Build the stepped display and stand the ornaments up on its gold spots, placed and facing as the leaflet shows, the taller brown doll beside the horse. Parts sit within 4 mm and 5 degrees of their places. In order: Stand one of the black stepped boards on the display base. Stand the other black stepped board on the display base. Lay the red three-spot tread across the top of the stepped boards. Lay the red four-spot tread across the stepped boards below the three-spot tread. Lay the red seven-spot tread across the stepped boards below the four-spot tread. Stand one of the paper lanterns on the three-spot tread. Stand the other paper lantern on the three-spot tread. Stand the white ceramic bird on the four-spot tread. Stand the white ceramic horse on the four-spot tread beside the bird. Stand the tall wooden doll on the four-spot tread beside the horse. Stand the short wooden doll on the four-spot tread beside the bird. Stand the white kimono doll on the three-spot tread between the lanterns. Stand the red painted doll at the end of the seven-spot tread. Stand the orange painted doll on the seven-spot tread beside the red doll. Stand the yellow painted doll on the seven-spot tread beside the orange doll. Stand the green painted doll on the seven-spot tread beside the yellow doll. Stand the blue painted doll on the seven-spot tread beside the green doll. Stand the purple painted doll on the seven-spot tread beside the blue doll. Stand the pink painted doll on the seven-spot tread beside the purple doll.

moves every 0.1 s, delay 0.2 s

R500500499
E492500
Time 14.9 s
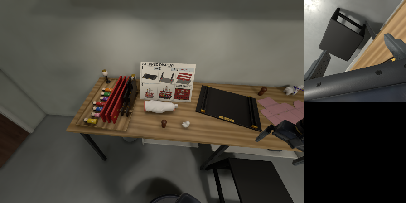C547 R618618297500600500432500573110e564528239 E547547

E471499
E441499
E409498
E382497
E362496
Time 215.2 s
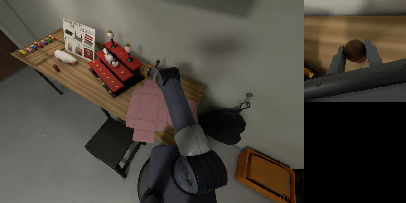C557 R507691453511564576599501485038e519600345 E506557

R502492499
R504484498
R511479494499501500500
R521479487497502499500
R531476482496504499500
R537475478495505499500
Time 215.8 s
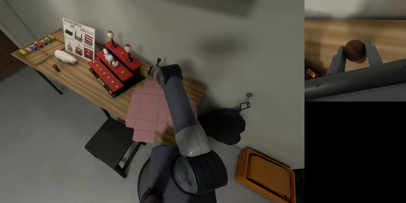C557 R510685452512565575599500484038e522591344 E506557

R541476476495505499500
R543477475495505499500
R544479474496506499500
R545481473496507499500
R545485473496507500500
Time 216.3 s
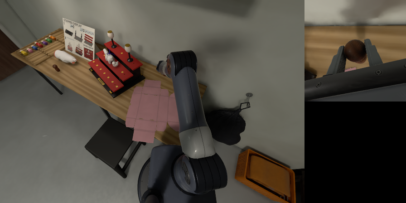C557 R531672440519571568597497476038e531571338 E506557

R546487473496507500500
R547490473496507500500
R548492472496508500500
R549495472496508500500
R548497472496508500500
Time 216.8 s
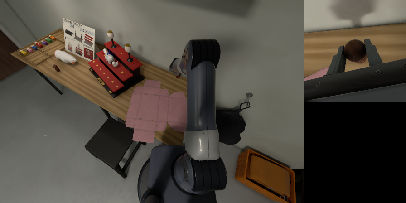C557 R554666427527575560594495465038e541561333 E506557

R548499472496509500500
R547499472497509500500
R548499471497509500500
R547500472497509500500
R547500472498510500500
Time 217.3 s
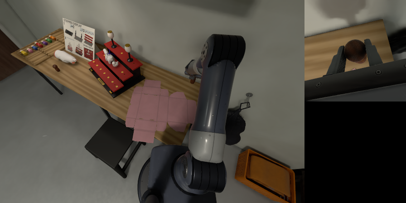C557 R580665413535579550587492451038e552555327 E506557

R547499472499510500500
R547499472499509501500
R547499472499510501500
R547499472499510500500
R547499472499510500500
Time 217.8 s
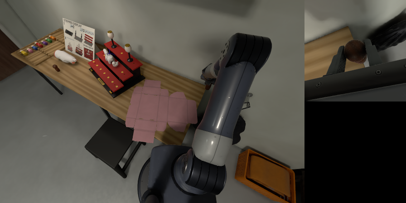C557 R609665396543581539576491435038e567552321 E506557

R547499472500510500500
R547499472500510500500
R547499472500510499500
R547499472501510499500
R547499473501509499500
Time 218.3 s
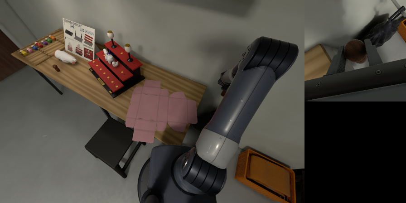C557 R635665382549582530562491422038e579553316 E506557

R546498473501509499500
R546498473501509499500
R546499472502509499500
R546499473502509498500
R546498473502509497500
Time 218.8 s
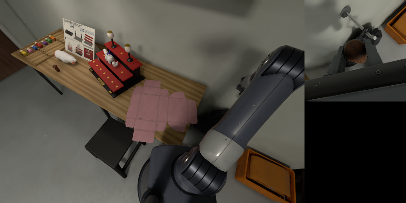C557 R658665369554581523549492413038e589556311 E506557

R547499472502509497500
R546499473502508497500
R546500473503508497500
R546501473503507497500
R546502473502507496500
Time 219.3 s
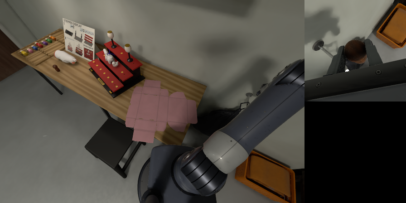C557 R684665354561578517534494406038e601562305 E506557

R546503473502507496500
R546504474503507496500
R546504474503506495500
R545505474503506494500
R542506475503506494500
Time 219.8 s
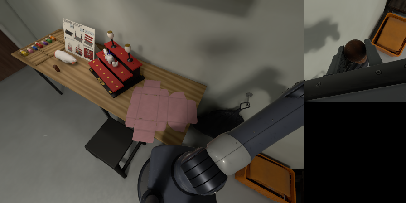C557 R710667340567573512520497402038e613573299 E506557

R536505479502505495500
R530504483502504495500
R521502488502502496500
R513501492501501497500
R506499496
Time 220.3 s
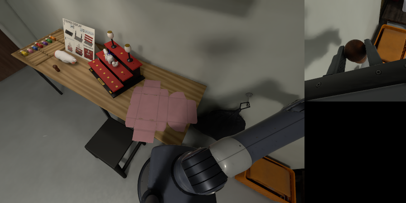C557 R732670328575566508510500401038e622588293 E506557

hold
hold
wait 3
R497499501
hold
R498498500
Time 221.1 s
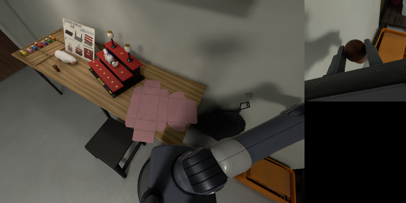C557 R736671326576564508510501400038e623591292 E506557

hold
hold
hold
B497502499
B492505498
B485508497
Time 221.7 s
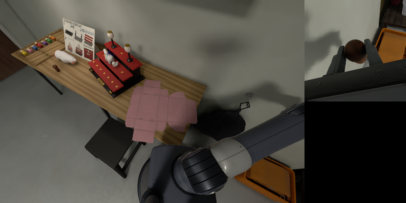C557 R735671326576564508510501400038e623591291 E506557

B477512495
B471516493
B465520492
B460523491
B454526490
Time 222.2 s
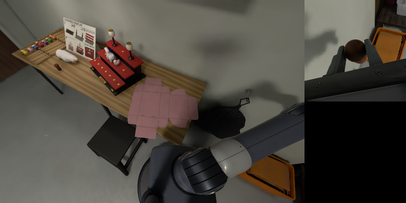C557 R735671326576564508510501400038e623591292 E506557

B450528488
B447530487
B443532487
B441533487
B439534486
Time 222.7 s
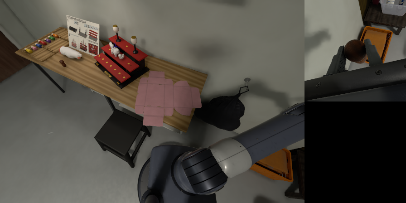C557 R735671326576564508510501400038e623591292 E506557

B439535485
B438535485
B439535486
B442533487
B443532487
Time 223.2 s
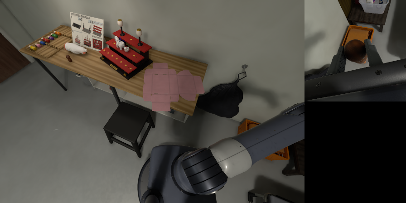C557 R735671326576564508510501400038e623591292 E506557

B446531487
B449529488
B455526489
B460522491
B466519492
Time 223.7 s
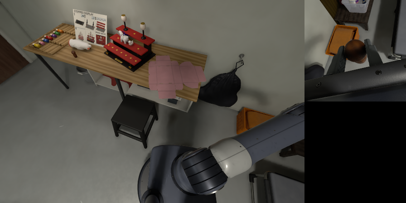C557 R736671326576564508510501400038e622591290 E506557

B471516493
B477513495
B484509497
B491505498
hold
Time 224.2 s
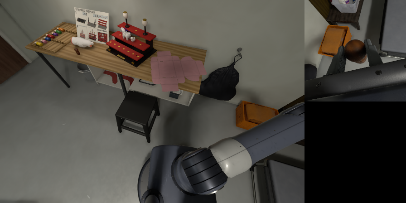C557 R736671326576564508510501400038e624591292 E506557

B500504499
B500509498
B499515497
B499521496
B499526495
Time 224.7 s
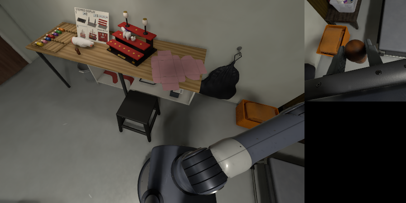C557 R735671326576564508510501400038e622591292 E506557

B499531493
B499536492
B499541492
B499545491
B498550490
